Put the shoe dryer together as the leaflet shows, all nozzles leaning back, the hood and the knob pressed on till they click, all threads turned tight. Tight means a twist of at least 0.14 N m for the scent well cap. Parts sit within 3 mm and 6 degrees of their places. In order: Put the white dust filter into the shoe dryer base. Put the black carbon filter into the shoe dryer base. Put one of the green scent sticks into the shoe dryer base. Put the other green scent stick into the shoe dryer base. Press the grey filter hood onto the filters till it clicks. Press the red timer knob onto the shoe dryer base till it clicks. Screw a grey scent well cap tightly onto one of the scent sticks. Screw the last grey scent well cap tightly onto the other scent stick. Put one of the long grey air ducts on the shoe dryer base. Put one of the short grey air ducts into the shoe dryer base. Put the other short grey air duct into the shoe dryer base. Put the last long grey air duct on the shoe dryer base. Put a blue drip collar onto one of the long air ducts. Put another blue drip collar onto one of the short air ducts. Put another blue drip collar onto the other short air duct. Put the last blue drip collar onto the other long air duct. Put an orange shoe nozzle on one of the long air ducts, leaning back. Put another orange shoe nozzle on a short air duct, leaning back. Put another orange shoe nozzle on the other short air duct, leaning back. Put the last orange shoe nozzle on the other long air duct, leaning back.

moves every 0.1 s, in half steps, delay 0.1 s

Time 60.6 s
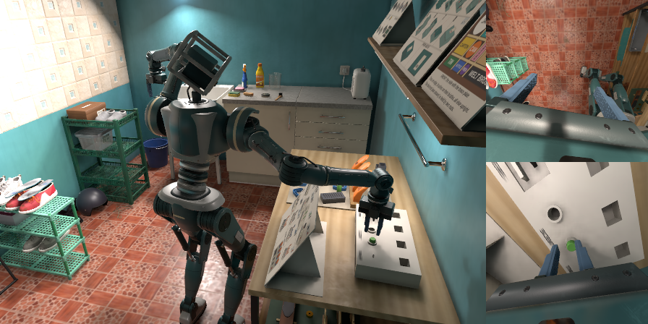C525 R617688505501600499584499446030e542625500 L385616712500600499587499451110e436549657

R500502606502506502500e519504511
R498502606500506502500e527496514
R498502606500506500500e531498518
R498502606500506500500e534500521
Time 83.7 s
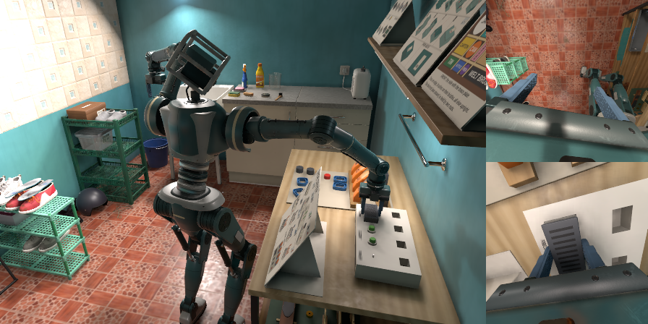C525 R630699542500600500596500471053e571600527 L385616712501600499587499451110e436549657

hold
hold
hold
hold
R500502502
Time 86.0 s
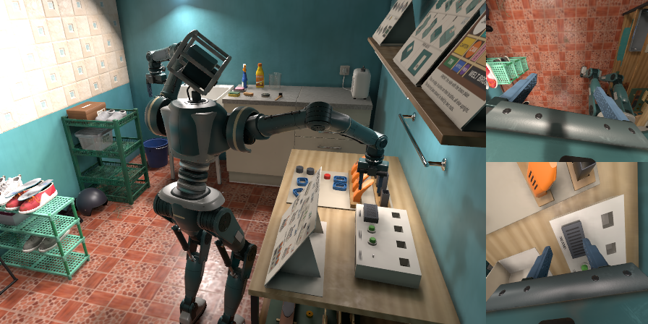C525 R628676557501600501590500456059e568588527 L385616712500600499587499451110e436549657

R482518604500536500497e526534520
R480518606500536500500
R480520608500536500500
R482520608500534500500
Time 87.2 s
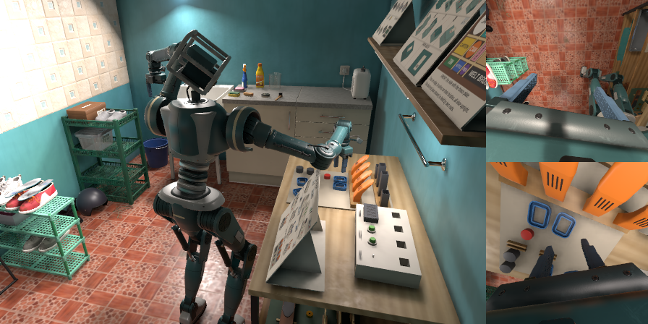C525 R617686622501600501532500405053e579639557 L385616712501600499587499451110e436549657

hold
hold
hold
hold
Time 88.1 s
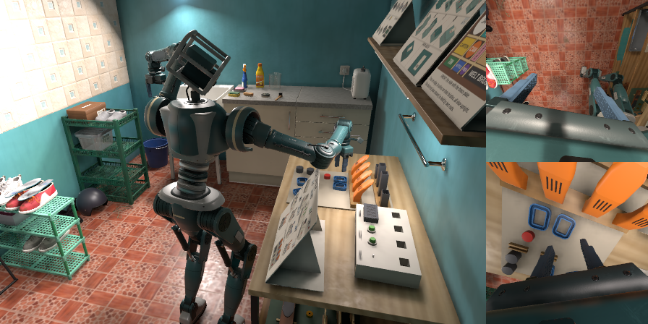C525 R618686620502600500531500405050e579638556 L385616712501600499587499451110e436549657

hold
hold
hold
hold
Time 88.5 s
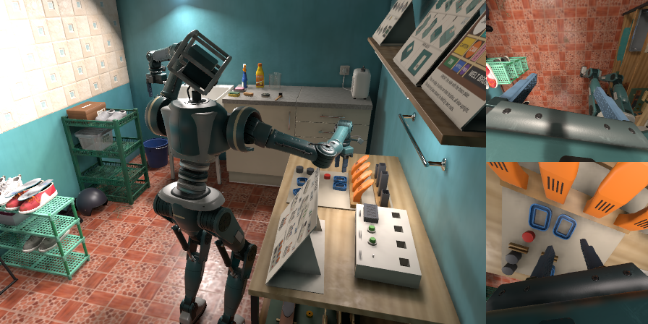C525 R618686621501600501531500405050e580637555 L386616712500600499587499451110e436549657

Re504488498
Re508474495
Re508468493
Re505468492
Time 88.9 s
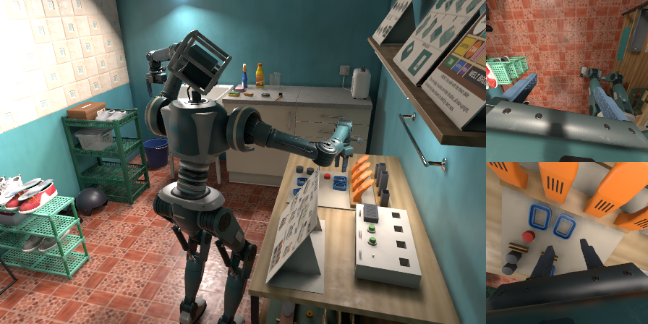C525 R618686621501600501531500405050e580634555 L386616712500600499587499451110e436549657

R500502498e506472496
Re506472498
Re504476498
Re504478500
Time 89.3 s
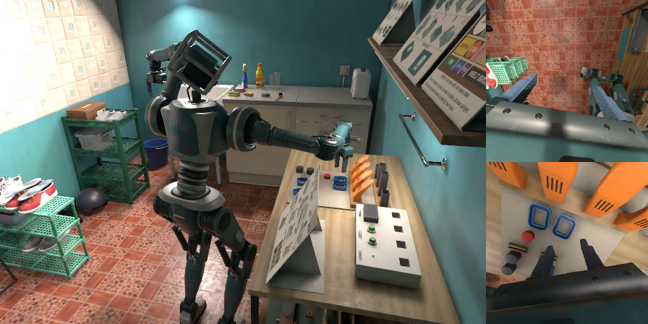C525 R618686621502600501532500405050e582627554 L386616712500600499587499451110e436549657

R500502500e504478502
Re502480498
Re502482500
R498500500e502482500
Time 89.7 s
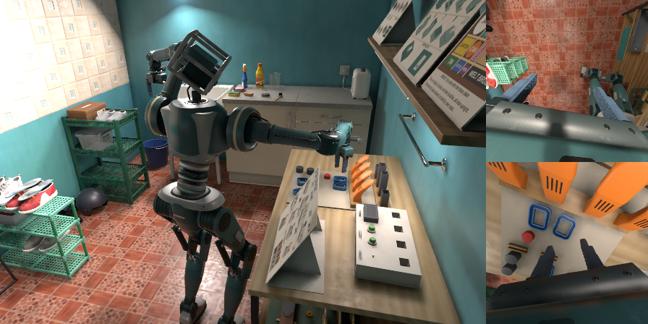C525 R618686621502600501532500405050e583622554 L386616712500600499587499451110e436549657

R498500500500502502500e502484502
hold
R500502500500500500500
R500502498
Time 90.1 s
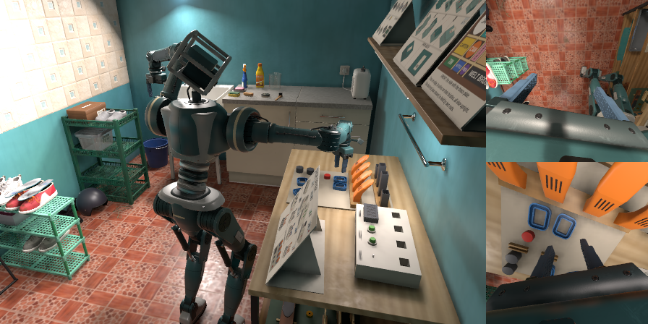C525 R618686621501600501531500405050e583620554 L386616712500600499587499451110e436549657

hold
R500500500
R499504510500504500500
R496510524500508500500
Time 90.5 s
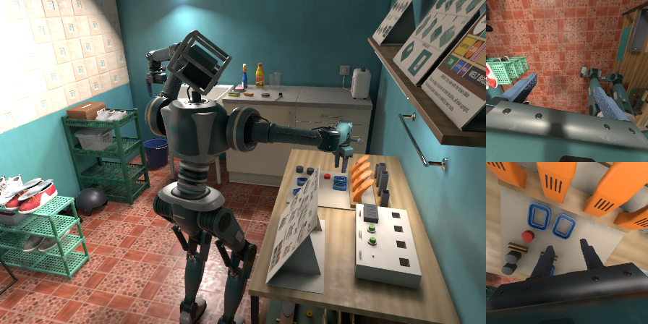C525 R618686621501600501531500405050e583620555 L386616712500600499587499451110e436549657

R490518547500514500500
R485524569500520500500
R482528582500524500500
R483532586500526500500
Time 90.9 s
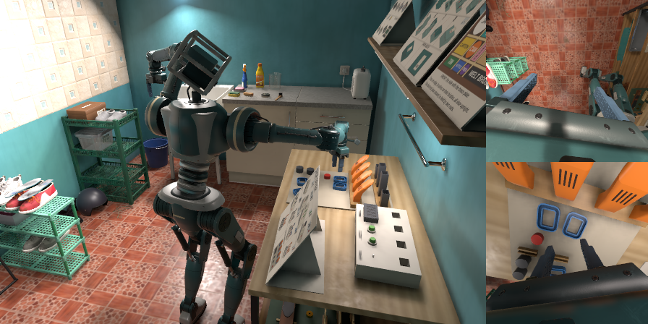C525 R616691633501600501519501402050e584624567 L386616712500600499587499451110e436549657

R484532577500524500500
R485532567500520500500
R491536543500514500500
R497540516
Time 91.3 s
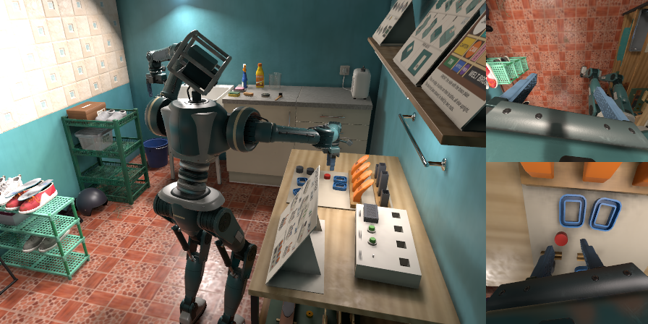C525 R612697648500600500503500400050e582627580 L386616712500600499587499451110e436549657

R500534502
R500520500
R500510500
hold
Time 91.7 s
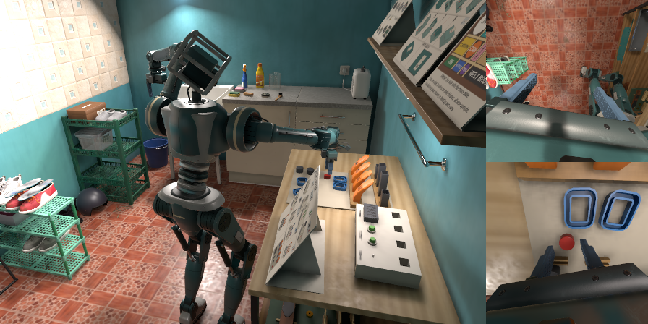C525 R612704650500600500500500400050e581630583 L386616712500600499587499451110e436549657

hold
hold
R496508500500500498500
R494518502500498496500
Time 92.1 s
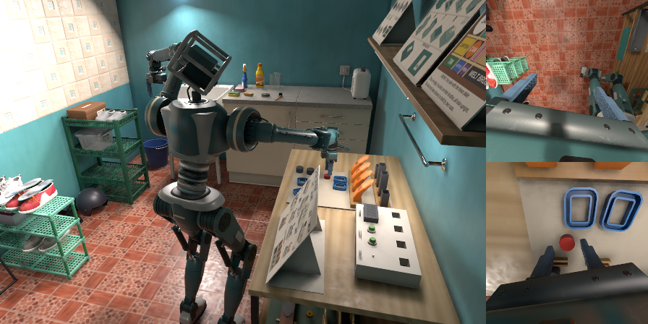C525 R611705650501600500501500400050e581631583 L386616712500600499587499451110e436549657

R496528502
R500532500
R500528500
R500516500
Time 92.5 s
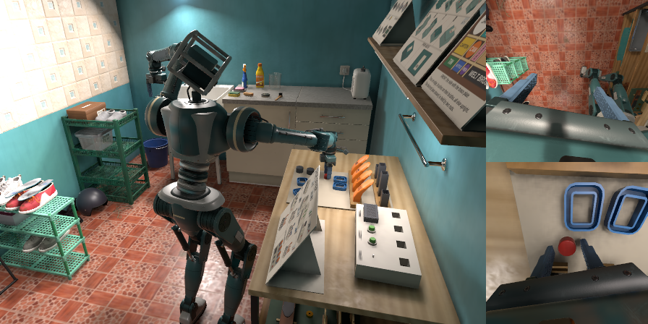C525 R611711650502600500501500400050e580633584 L386616712500600499587499451110e436549657

R500506500
R500502500
hold
R500500500500500500460
R500500500500500500460
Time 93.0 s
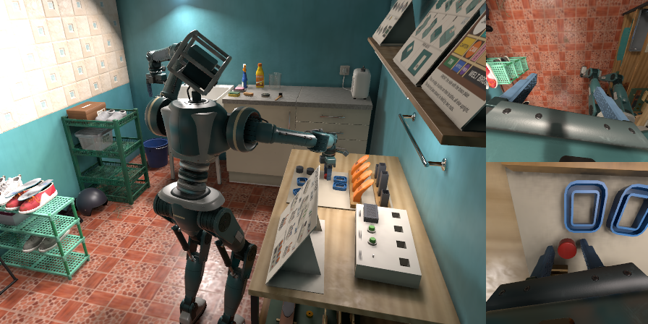C525 R611712650502600500502500400050e580634585 L386616712500600499587499451110e436549657

R500500500500500500460
R500500500500500500461
hold
hold
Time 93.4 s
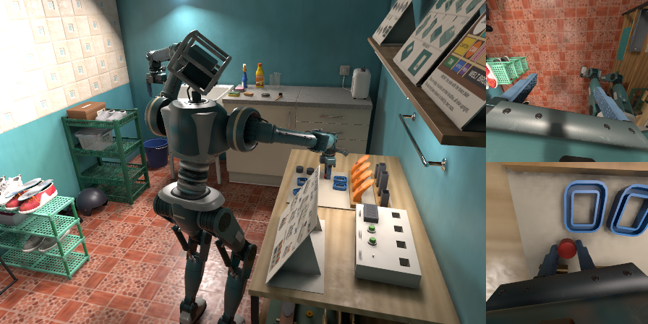C525 R611712650502600500502500400033e580634585 L386616712500600499587499451110e436549657

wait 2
R500484500
R500468494
R500458470
R499458440
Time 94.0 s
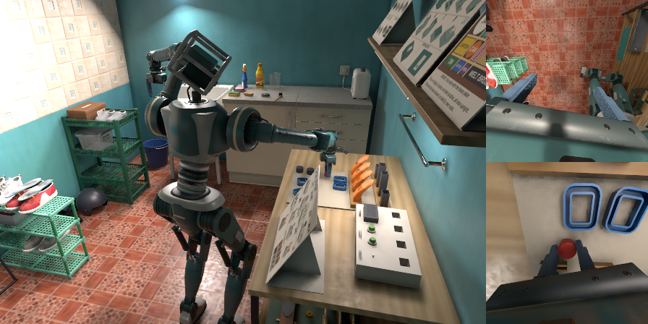C525 R611708649502600500502500400033e581632583 L386616712500600499587499451110e436549657

R499470414500502502500
R498484400
R498490394
R500488396
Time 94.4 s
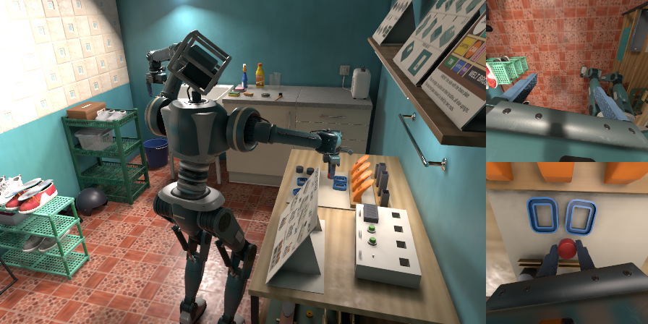C525 R611702629502600501501501400033e583627564 L386616712500600499587499451110e436549657

R500488394
R500490396
R498490396500502502500
R498488396
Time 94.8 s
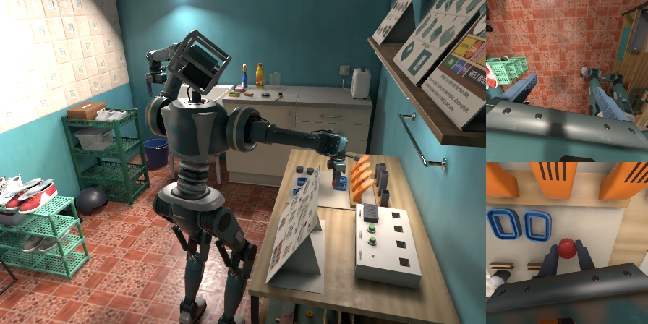C525 R611699603502600501500501400033e578618539 L386616712500600499587499451110e436549657

R498488396
R500490396
R500490396498502500500
R500488394e457468443
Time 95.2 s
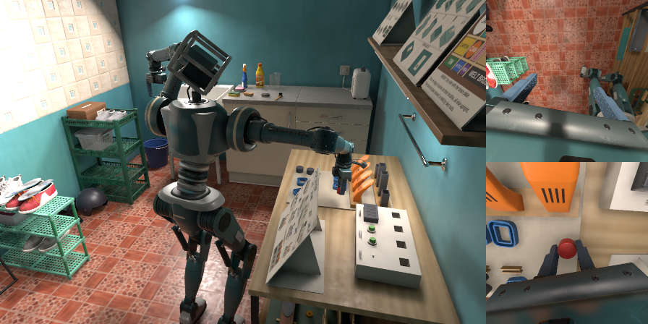C525 R611696579502600500499500400033e570608524 L386616712500600499587499451110e436549657

R500488396
R500490396500502502500
R500490396
R500488396
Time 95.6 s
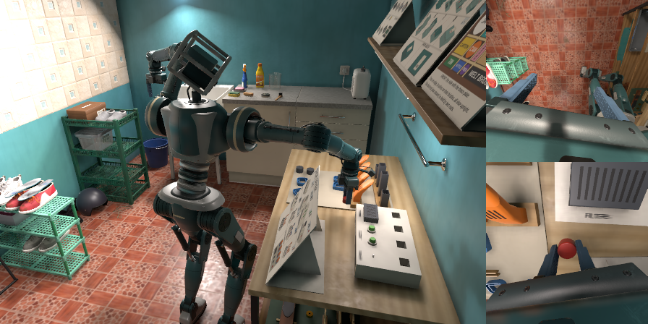C525 R611694559501600500499500400033e563603516 L386616712500600499587499451110e436549657

R500488396e455484463
R500488398
R500490396500502500500
R500490396
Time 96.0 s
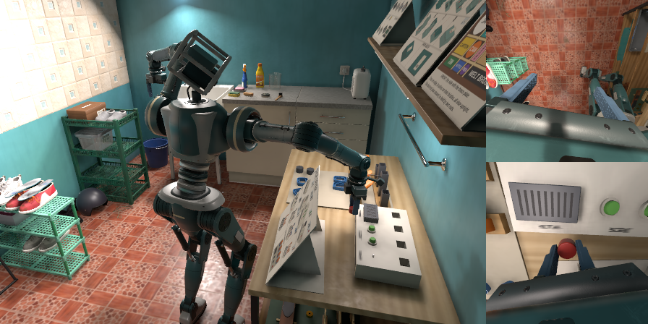C525 R611691532501600500498500400033e551598506 L386616712500600499587499451110e436549657

R500488396
R500488396e470504480
R500490396e477514482
R500490398e481516485
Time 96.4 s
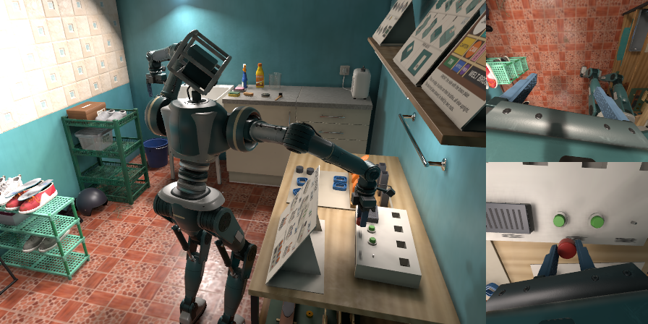C525 R611689512501600500498500400033e546598503 L386616712500600499587499451110e436549657

R502488398500502500500
R500488396
R501492406
R502498420
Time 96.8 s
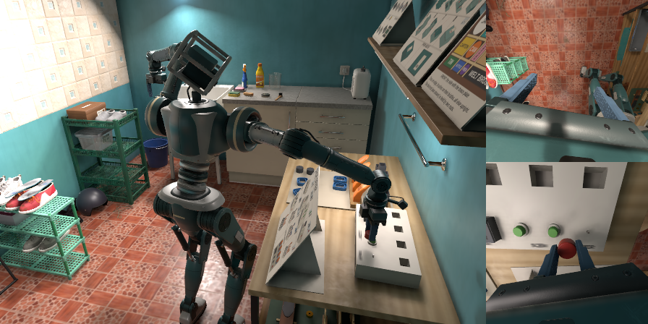C525 R611686488501600500497500400033e542601500 L386616712500600499587499451110e436549657

R502516448
R500534476
R502534494
R500522500
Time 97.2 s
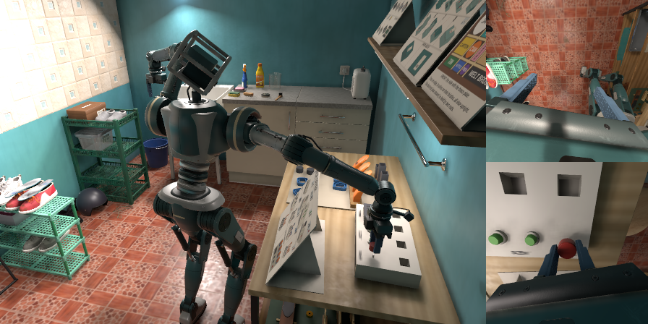C525 R612692479501600499497499400033e545608501 L386616712500600499587499451110e436549657

hold
R500502500
hold
hold
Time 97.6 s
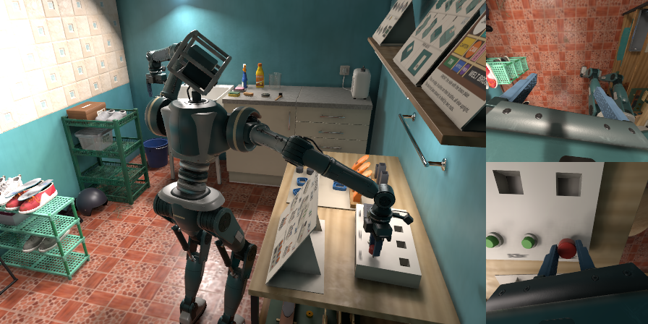C525 R612693479501600499497499400033e545608501 L386616712500600499587499451110e436549657

hold
R500504500
R500510500
R500512500
R500510500
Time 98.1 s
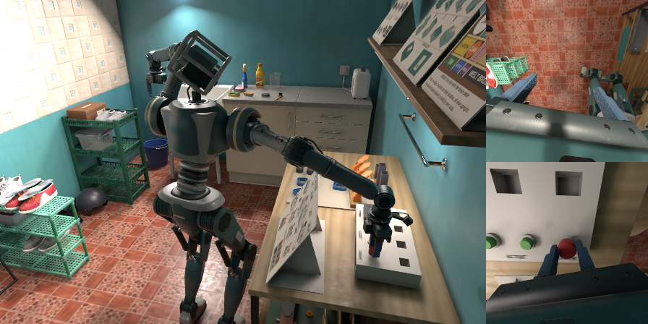C525 R612695479501600499497499400033e546609501 L386616712500600499587499451110e436549657

R500510500
R500510500
R500512500
R500514500502500502500
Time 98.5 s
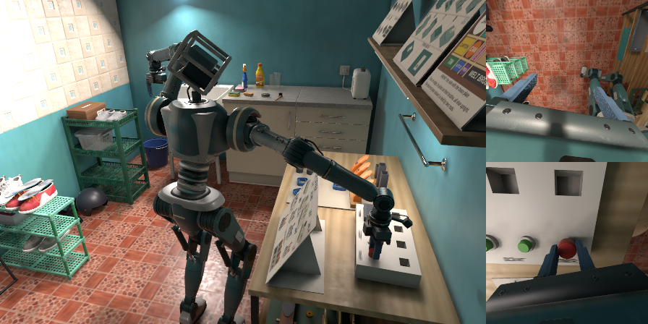C525 R612696479501600499497499400033e546610501 L386616712500600499587499451110e436549657

R500512500
R500510500
R500514500
R500518500
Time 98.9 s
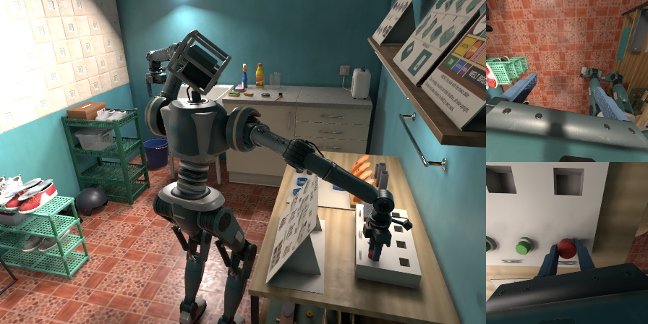C525 R612698479501600500497500400033e547612502 L385616712500600499587499451110e436549657

R500524500
R498528502
R500532502
R502504500
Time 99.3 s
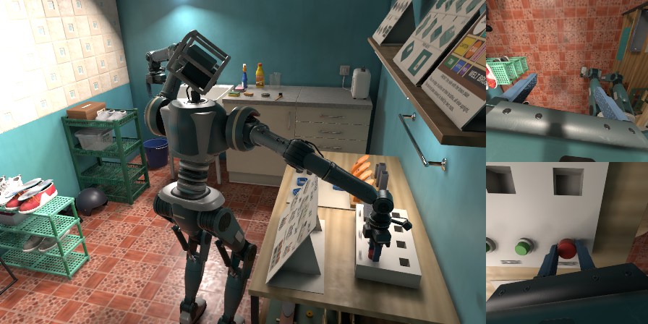C525 R612699478501600499496499400033e548613502 L385616712501600499587499451110e436549657

hold
hold
hold
hold
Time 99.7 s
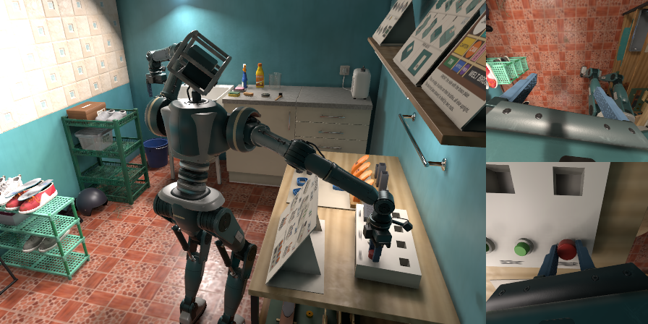C525 R612699479500600500497500400033e547612502 L385616712500600499587499451110e436549657

hold
R500498502
R500494502
hold
hold
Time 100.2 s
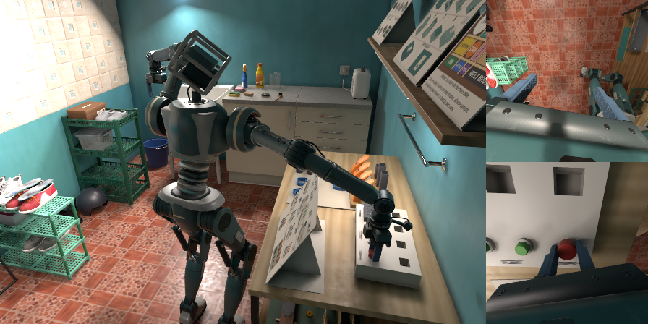C525 R612698479500600500497500400033e547612502 L386616712500600499587499451110e436549657

hold
R500502500
R498506500
R498510500498500498500
R500510500
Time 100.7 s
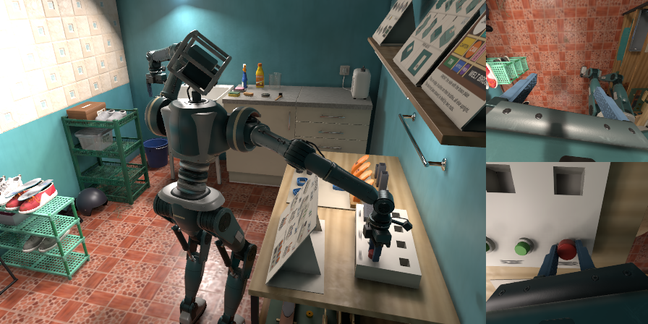C525 R612699479501600499497499400033e547612502 L385616712500600499587499451110e436549657

R500514500
R500518500
R500522500
R500526500
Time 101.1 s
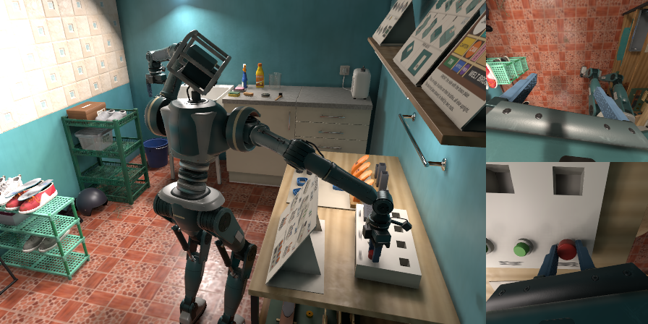C525 R612699478501600499497499400033e547612502 L385616712501600499587499451110e436549657

R500530500
R500536500
hold
R502508498
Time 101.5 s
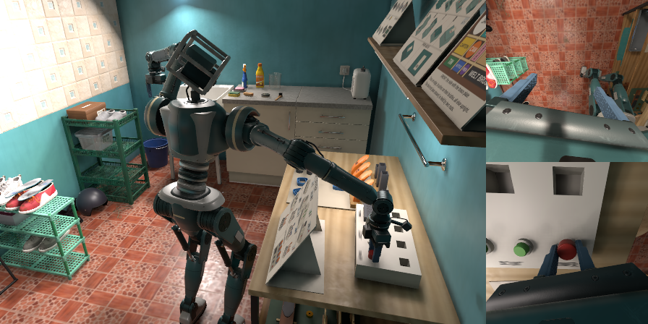C525 R612699478501600499497499400033e548613503 L385617712501600499587499451110e436549657

hold
hold
hold
hold
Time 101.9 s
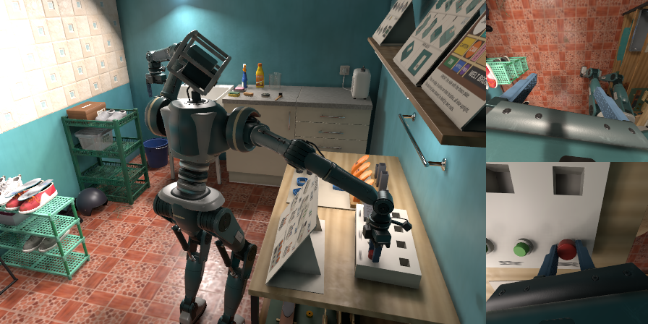C525 R612699478501600499497499400033e548612502 L385616712500600499587499451110e436549657

hold
R500508500
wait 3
R500502500
hold
hold
